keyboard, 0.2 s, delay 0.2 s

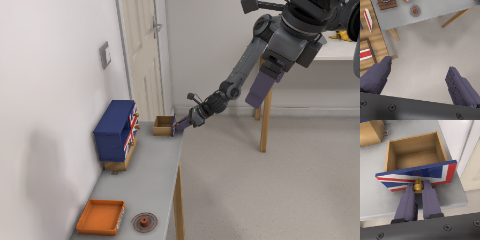R -44 798 1246, -81 58 9, 11 0 99, 15. L 145 274 554, -28 93 25, 54 -7 84, 94. Base. Camera 819, -3 52 85, 100 5 0

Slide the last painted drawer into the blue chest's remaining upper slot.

R> a3 r17 s18 x15
